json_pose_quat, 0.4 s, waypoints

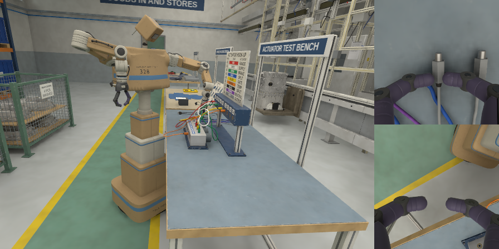R 298 -361 242, -1 0 -100, -29 96 0, 22, tips 0 -20 130, 0 19 131. L 246 451 7, -13 -4 -99, -34 94 0, 9, tips 0 15 130, 0 -11 130. Base. Camera 1404 -972 550, -65 69 -32, 72 69 5
{"right": {"position": [0.298, -0.361, 0.242], "rotation": [0.005, 0.148, -0.989, 0.000], "gripper": 0.022, "thumb": [0.000, -0.020, 0.130], "index": [0.000, 0.019, 0.131]}, "left": {"position": [0.246, 0.451, 0.007], "rotation": [0.067, 0.171, -0.983, 0.010], "gripper": 0.009, "thumb": [0.000, 0.015, 0.130], "index": [0.000, -0.011, 0.130]}, "base": [0.000, 0.000, 0.000]}

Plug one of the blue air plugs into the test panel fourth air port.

{"right": {"rotation": [0.004, 0.148, -0.989, 0.000]}, "left": {"position": [0.246, 0.451, 0.006], "rotation": [0.066, 0.172, -0.983, 0.010], "gripper": 0.024, "thumb": [0.000, 0.021, 0.131], "index": [0.000, -0.019, 0.130]}}
